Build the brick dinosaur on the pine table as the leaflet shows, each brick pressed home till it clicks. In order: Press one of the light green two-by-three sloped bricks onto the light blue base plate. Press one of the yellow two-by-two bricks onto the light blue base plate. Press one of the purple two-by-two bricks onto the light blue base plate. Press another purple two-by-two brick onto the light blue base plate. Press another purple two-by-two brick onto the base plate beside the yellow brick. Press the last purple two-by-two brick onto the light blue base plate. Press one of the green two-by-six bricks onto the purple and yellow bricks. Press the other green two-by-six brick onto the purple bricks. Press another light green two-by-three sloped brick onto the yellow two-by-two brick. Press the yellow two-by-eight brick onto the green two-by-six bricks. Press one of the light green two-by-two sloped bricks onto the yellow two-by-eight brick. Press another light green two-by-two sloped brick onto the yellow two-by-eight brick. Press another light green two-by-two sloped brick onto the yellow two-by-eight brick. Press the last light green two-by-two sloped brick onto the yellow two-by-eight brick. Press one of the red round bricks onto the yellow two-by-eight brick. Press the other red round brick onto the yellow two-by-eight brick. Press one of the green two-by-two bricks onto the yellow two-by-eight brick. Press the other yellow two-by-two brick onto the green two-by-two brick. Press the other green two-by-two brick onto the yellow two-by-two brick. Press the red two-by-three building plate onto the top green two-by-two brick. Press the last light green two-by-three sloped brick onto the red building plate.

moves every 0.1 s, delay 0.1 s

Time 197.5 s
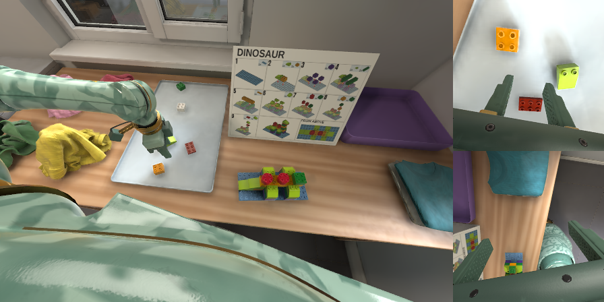C562 R636541268500600500526500403110e629516202 L443615312500600500476500597044e376539295

L498502500
hold
hold
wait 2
L501500500
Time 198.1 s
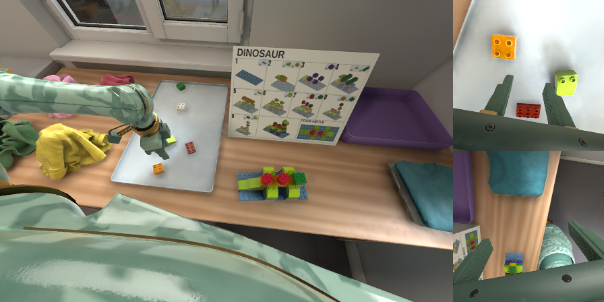C562 R636541268500600500526500403110e629516202 L442616312500600500476500597044e376540294

hold
hold
L500499499
hold
B499499501
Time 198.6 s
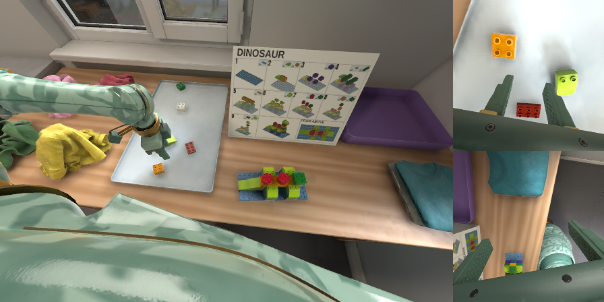C562 R636541268500600500526500403110e629516202 L443616312500600500476500597044e376540295

B495495511
B488489527
B483485538
B483486535
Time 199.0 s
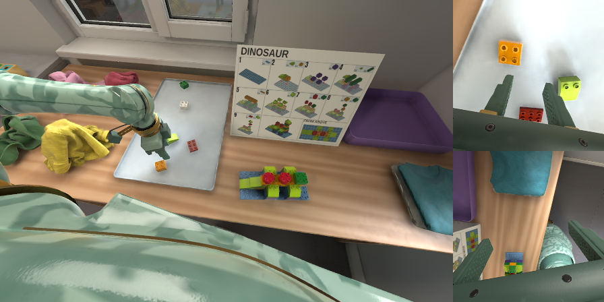C562 R636541268500600500526500403110e629516202 L443616312500600500476500597044e376540295

B490491520
hold
hold
hold
